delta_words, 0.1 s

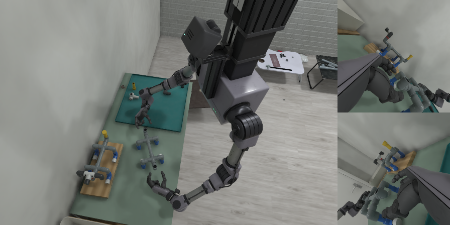R -130 1326 817, 42 6 -91, -90 16 -41, 52, tips 15 1 124, 25 91 126, 5 43 74, -11 40 66, -27 37 59. L -35 1318 469, -19 10 98, 98 2 19, 55, tips 15 -11 125, 24 -82 125, 5 -82 125, -11 -40 66, -27 -38 59. Base. Camera 1428, 2 82 57, 100 -3 0

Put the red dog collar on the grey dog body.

R left 8 down 5 away 22 tipaway 10 ccw 6 tipright 9 close 14t500512500i499490500m500500500r500500500l500500500 L left 2 up 6 away 1 tipnear 8 cw 5 tipleft 2t501499500i500500500m500500500r500500500l500500500 B500500500
